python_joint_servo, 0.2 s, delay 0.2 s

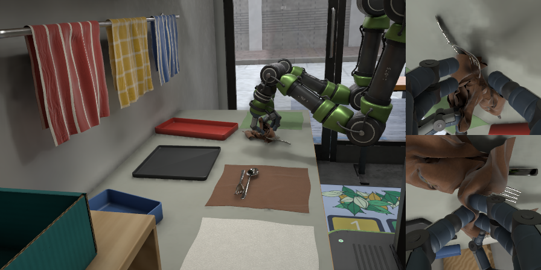R joints -2 -2 120 23 -75 -151, 495 -66 84, 0 62 -79, -99 13 10, 0, tips 0 -7 146, 12 5 148, -12 7 148. L joints -21 7 116 -5 -97 -126, 470 26 73, -16 -44 -89, 85 40 -34, 30, tips 0 24 145, 12 -23 146, -12 -23 147. Torso joints 549. Base. Camera 381 1334 515, 24 -91 -33, -97 -24 -6
right.servo_j([-0.037, -0.037, 2.100, 0.394, -1.309, -2.638])
right.gripper.move(0.000)
right.move_thumb(0.000, -0.007, 0.146)
right.move_index(0.012, 0.005, 0.148)
right.move_middle(-0.012, 0.007, 0.148)
left.servo_j([-0.366, 0.114, 2.027, -0.092, -1.700, -2.203])
left.gripper.move(0.030)
left.move_thumb(0.000, 0.024, 0.145)
left.move_index(0.012, -0.023, 0.146)
left.move_middle(-0.012, -0.023, 0.147)
torso.move(0.549)
base.move(0.000, 0.000, 0.000)

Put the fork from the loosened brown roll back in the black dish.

right.move_thumb(0.000, 0.008, 0.139)
right.move_index(0.012, -0.008, 0.142)
right.move_middle(-0.012, -0.005, 0.142)
left.servo_j([-0.405, 0.202, 1.929, -0.226, -1.920, -1.997])
